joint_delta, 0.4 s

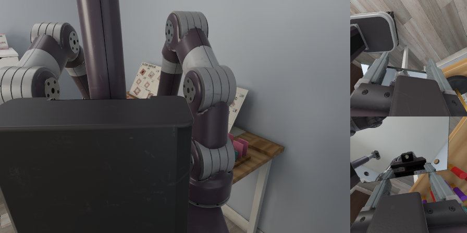R joints -19 6 30 121 10 22 -65, 329 -82 121, 2 7 -100, 96 -27 0, 80. L joints -6 5 43 98 8 36 74, 392 137 124, -2 -8 -100, 96 -27 0, 80. Torso joints 627. Base. Camera -380 -71 600, 91 -8 -40, -8 -100 1

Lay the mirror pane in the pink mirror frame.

R498500500493525498483499 L497498502502521502485499 B500510511
